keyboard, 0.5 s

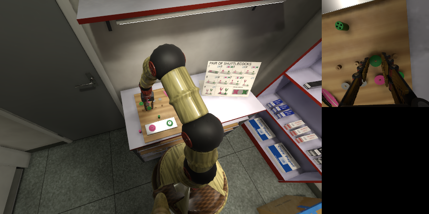R -94 863 524, 0 100 0, -99 0 -12, 32. Camera 901, 0 85 52, 100 0 0

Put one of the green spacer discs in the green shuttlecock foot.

> d1 r9 x8
